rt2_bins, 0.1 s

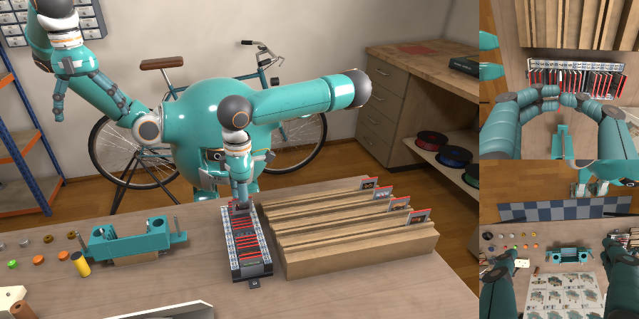R 311 -311 324, 0 0 -100, 0 100 0, 126, tips 0 -75 146, 12 74 147, -12 74 147. L 456 3 108, -1 0 -100, 100 -1 -1, 0, tips 0 9 128, 12 -6 130, -12 -7 130. Base. Camera 1010 -64 598, -83 11 -55, 17 98 -6

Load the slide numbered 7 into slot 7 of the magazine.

0 128 128 128 128 128 128 0 128 128 128 128 128 128 128 128 128 128 128 123 128 128 128 255 128 128 128 128 128 128 128 128 128 128 128 128
